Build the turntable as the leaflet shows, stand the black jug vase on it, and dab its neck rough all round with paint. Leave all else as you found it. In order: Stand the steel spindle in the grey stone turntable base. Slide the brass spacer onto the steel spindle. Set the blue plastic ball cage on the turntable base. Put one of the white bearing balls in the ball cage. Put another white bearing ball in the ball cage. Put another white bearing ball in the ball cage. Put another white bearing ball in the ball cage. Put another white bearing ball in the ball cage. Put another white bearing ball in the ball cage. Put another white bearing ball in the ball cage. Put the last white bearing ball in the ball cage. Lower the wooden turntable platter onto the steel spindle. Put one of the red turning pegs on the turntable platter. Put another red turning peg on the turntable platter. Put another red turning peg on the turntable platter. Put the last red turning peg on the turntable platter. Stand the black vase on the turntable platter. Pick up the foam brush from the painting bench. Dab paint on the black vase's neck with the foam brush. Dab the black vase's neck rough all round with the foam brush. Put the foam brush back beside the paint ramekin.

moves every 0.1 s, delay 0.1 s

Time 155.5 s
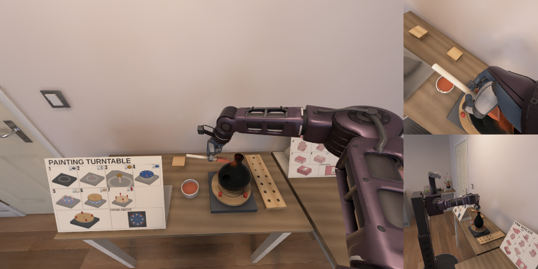C538 R505604335485589456484541590002t515527591i516546591m505538552r491536547l482535542e575542299

R505491476500476500500
R508496488500486500500
R511500499e508499495
R509502502499499499500
R502500500
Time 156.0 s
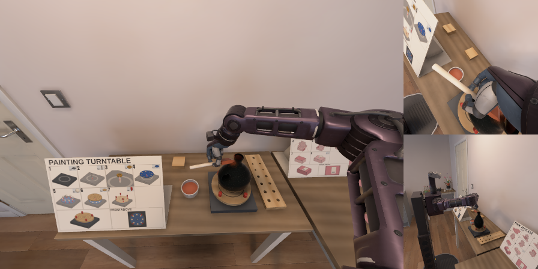C538 R510602329497589454460541582002t515527591i516546591m505538552r491536547l482535542e579542297

R493498497
R488498494500498500500
R494502485501488500500
R505507477500477500500
R512509476500473500500
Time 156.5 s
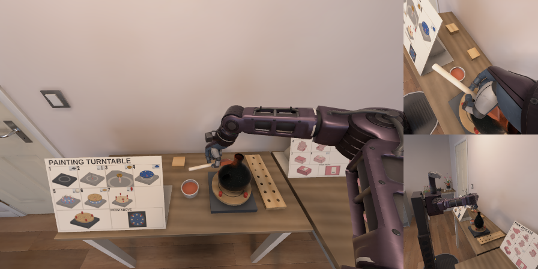C538 R509602325503589454451541577002t515527591i516546591m505538552r491536547l482535542e580543297

R513509480500476500500
R511506492500485500500
R510504503
R506501506
R501500502500500500500
